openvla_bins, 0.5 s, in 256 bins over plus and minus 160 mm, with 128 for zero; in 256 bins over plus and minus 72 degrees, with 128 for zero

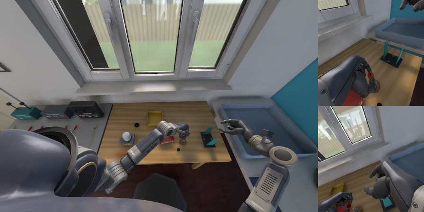R 346 109 577, -71 4 71, 51 -67 54, 17, tips 15 24 125, 15 69 125, 6 43 74, -10 40 66, -21 39 60. L 182 196 708, 40 74 54, -50 67 -55, 7, tips 18 -31 107, 18 -61 108, 7 -45 64, -10 -43 56, -22 -42 51. Base. Camera 788, 0 -63 -78

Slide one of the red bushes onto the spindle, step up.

128 128 128 128 128 128 47 128 128 128 128 128 128 128 128 128 128 128 128 128 128 128 128 147 151 128 128 128 0 128 128 128 128 128 128 128 128 128 128 128 128 128 128 128 128 128 128
